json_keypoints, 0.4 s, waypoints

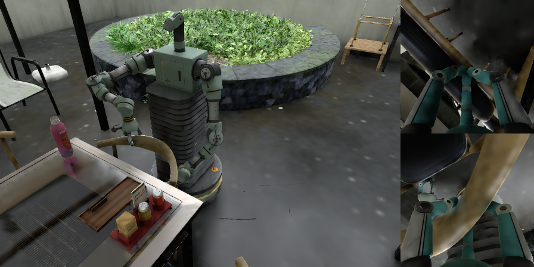R 414 -82 724, -1 1 -100, -84 -55 0, 28, tips 0 -27 145, 15 13 144, -16 13 144. L 498 135 411, 67 -36 -65, -57 30 -76, 0, tips 0 9 145, 10 -4 146, -2 -3 142. Base. Camera 1276 921 1660, -69 -43 -57, -53 85 -1
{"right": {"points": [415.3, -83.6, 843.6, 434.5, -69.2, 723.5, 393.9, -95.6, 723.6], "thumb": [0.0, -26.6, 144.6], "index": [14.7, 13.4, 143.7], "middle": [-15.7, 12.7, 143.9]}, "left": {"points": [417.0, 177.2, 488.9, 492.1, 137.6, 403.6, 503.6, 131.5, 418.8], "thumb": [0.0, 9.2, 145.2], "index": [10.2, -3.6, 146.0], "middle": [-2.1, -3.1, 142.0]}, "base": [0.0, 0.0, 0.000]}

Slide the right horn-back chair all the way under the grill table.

{"right": {"points": [427.4, -83.7, 844.9, 440.7, -74.0, 724.9, 413.1, -91.9, 724.9], "thumb": [0.0, -2.9, 133.7], "index": [15.0, -7.2, 138.3], "middle": [-11.6, -7.2, 137.4]}, "left": {"points": [430.5, 176.2, 490.3, 505.6, 136.6, 404.8, 517.0, 130.6, 420.1], "thumb": [0.0, 6.9, 144.2], "index": [6.0, -2.5, 144.5], "middle": [-6.0, -7.5, 144.8]}}
